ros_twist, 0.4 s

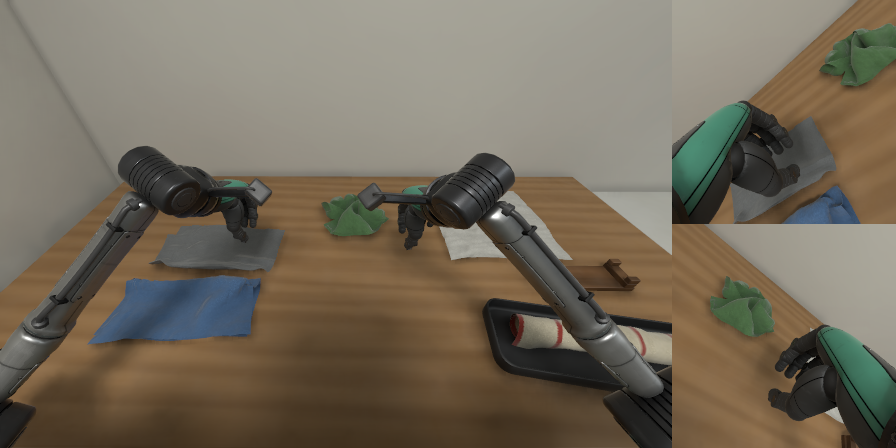R 492 -131 996, 12 -1 -99, 99 -3 12, 22, tips 15 28 124, 21 65 125, 4 65 126, -13 65 122, -28 67 109. L 512 170 994, 11 0 -99, -99 8 -11, 21, tips 15 -29 124, 21 -65 125, 4 -64 125, -13 -65 121, -28 -67 109. Base. Head 0 35. Camera 129 0 1336, 76 0 -65, 0 -100 0

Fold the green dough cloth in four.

right_twist: {linear: {x: 0.142, y: -0.072, z: -0.019}, angular: {x: 0.01, y: 0.17, z: -0.06}}
right_gripper: {position: 0.021}
right_thumb: {thumb_x: 0.000, thumb_y: 0.000, thumb_z: 0.000}
right_index: {index_x: 0.000, index_y: 0.000, index_z: 0.000}
right_middle: {middle_x: 0.000, middle_y: 0.000, middle_z: 0.000}
right_ring: {ring_x: 0.000, ring_y: 0.000, ring_z: 0.000}
right_little: {little_x: 0.000, little_y: 0.000, little_z: 0.000}
left_twist: {linear: {x: 0.139, y: -0.068, z: -0.019}, angular: {x: 0.00, y: 0.16, z: 0.01}}
left_gripper: {position: 0.021}
left_thumb: {thumb_x: 0.000, thumb_y: 0.000, thumb_z: 0.000}
left_index: {index_x: 0.000, index_y: 0.000, index_z: 0.000}
left_middle: {middle_x: 0.000, middle_y: 0.000, middle_z: 0.000}
left_ring: {ring_x: 0.000, ring_y: 0.000, ring_z: 0.000}
left_little: {little_x: 0.000, little_y: 0.000, little_z: 0.000}
cmd_vel: {linear: {x: 0.000, y: 0.000}, angular: {z: 0.000}}
head: {pan: 0.00, tilt: 0.00}
